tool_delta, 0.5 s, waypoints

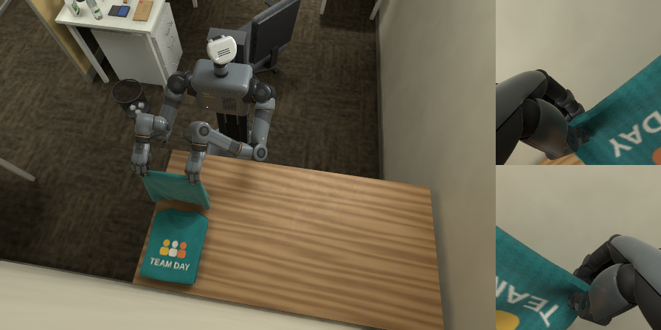R -451 1194 510, -6 93 -35, -15 -36 -92, 2, tips 17 40 122, 25 59 125, 6 60 125, -13 52 121. L -244 1196 477, -6 93 -36, 17 36 92, 3, tips 16 -40 122, 25 -60 126, 6 -59 125, -13 -51 121. Base. Camera 1557, 0 91 41, 100 0 0

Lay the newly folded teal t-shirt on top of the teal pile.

R500586619529500500498t504526487i498481492m500487494r500500500 L500414620471500500497t505471485i498523490m500512494r500501500 B500500500
